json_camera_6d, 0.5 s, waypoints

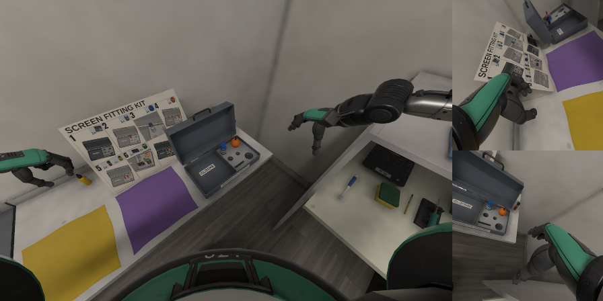R 249 -38 489, 0 64 77, -35 -72 60, 96, tips 15 -12 123, 21 106 124, 4 106 125, -13 107 122, -28 104 102. L -535 86 482, 1 64 77, -58 63 -52, 37, tips 15 -21 124, 24 -73 125, 7 -73 126, -10 -40 66, -21 -39 60. Base. Camera 604, 0 -64 -77
{"right": {"position": [0.249, -0.038, 0.489], "rotation": [-0.937, 0.269, -0.223, -0.349, -0.722, 0.598], "gripper": 0.096, "thumb": [0.015, -0.012, 0.123], "index": [0.021, 0.106, 0.124], "middle": [0.004, 0.106, 0.125], "ring": [-0.013, 0.107, 0.122], "little": [-0.028, 0.104, 0.102]}, "left": {"position": [-0.535, 0.086, 0.482], "rotation": [0.813, 0.439, -0.383, -0.582, 0.628, -0.516], "gripper": 0.037, "thumb": [0.015, -0.021, 0.124], "index": [0.024, -0.073, 0.125], "middle": [0.007, -0.073, 0.126], "ring": [-0.010, -0.040, 0.066], "little": [-0.021, -0.039, 0.060]}, "base": [0.000, 0.000, 0.000]}

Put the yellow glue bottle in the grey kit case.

{"right": {"position": [0.250, -0.038, 0.489], "rotation": [-0.937, 0.269, -0.223, -0.349, -0.721, 0.598], "gripper": 0.096, "thumb": [0.015, -0.012, 0.123], "index": [0.021, 0.106, 0.124], "middle": [0.004, 0.106, 0.125], "ring": [-0.013, 0.107, 0.122], "little": [-0.028, 0.104, 0.102]}, "left": {"position": [-0.590, 0.058, 0.553], "rotation": [0.815, 0.442, -0.374, -0.579, 0.628, -0.519], "gripper": 0.037, "thumb": [0.015, -0.021, 0.125], "index": [0.024, -0.073, 0.126], "middle": [0.007, -0.073, 0.126], "ring": [-0.010, -0.040, 0.066], "little": [-0.021, -0.039, 0.059]}, "base": [0.000, 0.000, 0.000]}
